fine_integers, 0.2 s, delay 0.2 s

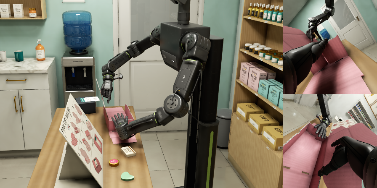R 418 -180 125, 8 13 -99, 30 94 15, 61, tips 13 -11 103, 12 89 104, 6 37 62, -8 34 56, -18 33 50. L 380 -2 14, -18 -60 -78, 0 80 -61, 24, tips 43 -88 62, 23 -121 81, 4 -129 86, -15 -122 82, -34 -104 71. Base. Camera 802 1561 768, -30 -90 -32, -95 31 1
41762,-18023,12487,4790,30349,2203,6053,1299,-1051,10294,1246,8866,10389,560,3658,6199,-808,3379,5611,-1777,3276,4957,38011,-223,1365,-888,-28104,9481,2386,4275,-8835,6197,2291,-12092,8116,363,-12870,8577,-1515,-12206,8170,-3375,-10402,7086,0,0,0

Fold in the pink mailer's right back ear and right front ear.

44708,-18327,12511,4822,30328,2182,6046,1300,-996,10337,1250,8864,10390,561,3658,6208,-799,3371,5668,-1788,3278,5063,37617,-185,-33,-802,-28039,9221,3020,4888,-8194,6789,2295,-12089,8121,368,-12884,8562,-1514,-12209,8164,-3657,-9748,7746,4,-1,0
